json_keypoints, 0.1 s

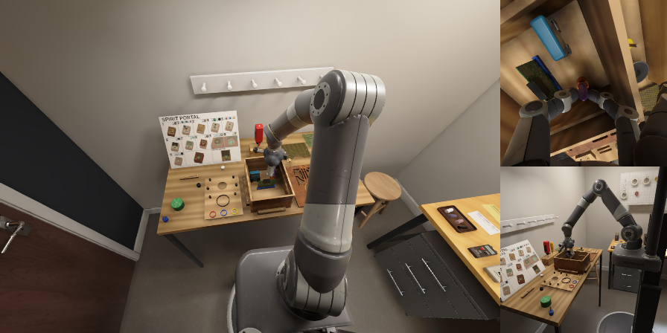R 589 -27 82, 6 -8 -99, 89 -44 9, 14, tips 0 -21 174, 30 126 155, 0 17 176, -30 123 158. Base. Head -5 50. Camera 16 149 822, 63 -6 -77, -9 -100 0
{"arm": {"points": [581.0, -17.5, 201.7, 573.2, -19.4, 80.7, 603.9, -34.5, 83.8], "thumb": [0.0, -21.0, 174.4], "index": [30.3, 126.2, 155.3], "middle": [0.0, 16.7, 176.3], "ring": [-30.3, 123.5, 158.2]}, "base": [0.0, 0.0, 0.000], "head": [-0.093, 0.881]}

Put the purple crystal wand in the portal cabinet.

{"arm": {"points": [582.5, -34.3, 198.9, 581.1, -28.8, 78.6, 598.9, -37.7, 79.6], "thumb": [0.0, -19.9, 173.7], "index": [30.3, 126.5, 155.1], "middle": [0.0, 14.3, 175.6], "ring": [-30.3, 124.2, 158.4]}, "head": [-0.094, 0.881]}
